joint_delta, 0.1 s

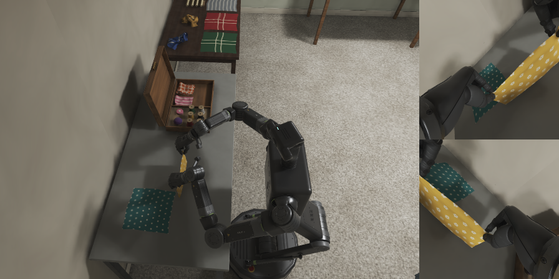R joints 65 53 -57 108 52 -72 39, 538 -234 963, 7 1 -100, 98 18 7, 0, tips 14 36 125, 17 50 125, 6 45 63, -10 43 56, -22 42 51. L joints 61 9 -52 96 25 -94 45, 537 -22 964, 6 -1 -100, -98 21 -6, 0, tips 15 -38 125, 17 -50 125, 6 -45 63, -10 -43 56, -22 -42 51. Torso joints 290. Base. Camera 286 742 2336, 6 -62 -78, -100 -7 -2

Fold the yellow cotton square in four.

R500510507464520524459500t504530487i506471484m500500501r499500500l500500500 L515465492446488519497500t503470486i506529484m500500501r500500500l501501500 B500500500
